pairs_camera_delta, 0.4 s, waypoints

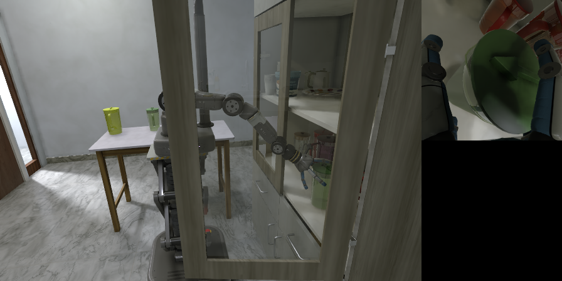R 489 154 1025, 81 58 -2, -27 34 -90, 126, tips 0 -82 119, 75 0 122, 0 77 121, -88 0 114. Camera 661, -5 -94 -34

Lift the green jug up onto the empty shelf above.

rotation rx=-0.1 ry=+0.0 rz=-0.2 grip=-15 thumb thumb_x=+0 thumb_y=+21 thumb_z=+9 index index_x=-17 index_y=+0 index_z=+6 middle middle_x=+0 middle_y=-15 middle_z=+5 ring ring_x=+14 ring_y=+0 ring_z=+8
